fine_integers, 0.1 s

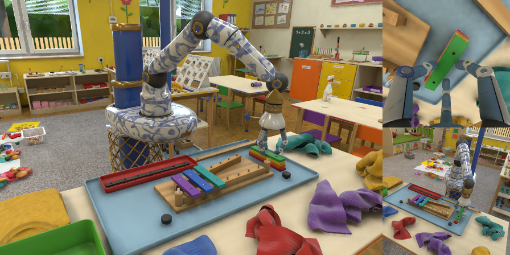R 564 154 53, 0 -1 -100, 12 99 -1, 42, tips 0 -29 147, 25 14 147, -25 14 146. Base. Camera 1041 -669 466, -70 63 -34, 67 74 1
56374,15356,5320,-1894,-31332,166,4192,0,-2924,14651,2525,1433,14673,-2477,1432,14645,0,0,0

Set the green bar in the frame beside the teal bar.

56392,15367,4879,-1898,-31331,162,4176,0,-2906,14647,2540,1430,14668,-2451,1399,14654,-13,-8,0
